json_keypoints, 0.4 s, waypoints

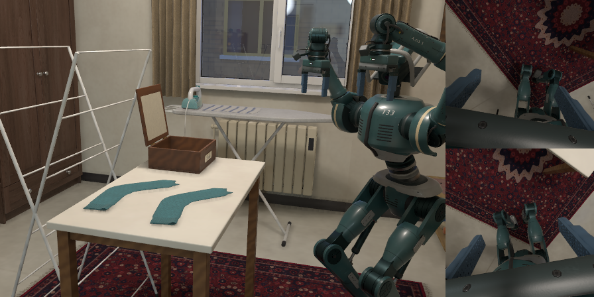R 377 -85 361, 0 0 -100, 0 -100 0, 110. L 432 270 396, 0 0 -100, 0 -100 0, 110. Base. Camera 1486 1249 550, -46 -85 -24, -88 47 3
{"right": {"points": [376.4, -85.2, 481.1, 376.5, -20.1, 361.1, 376.5, -150.1, 361.0]}, "left": {"points": [431.7, 269.5, 515.9, 431.6, 204.5, 395.9, 431.6, 334.5, 395.9]}, "base": [0.0, 0.0, 0.000]}

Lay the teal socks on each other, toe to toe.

{"right": {"points": [376.9, -85.6, 480.8, 376.9, -20.6, 360.9, 376.9, -150.6, 360.8]}, "left": {"points": [432.0, 269.0, 515.8, 432.0, 204.0, 395.8, 432.0, 334.0, 395.8]}, "base": [53.2, 67.7, -0.120]}
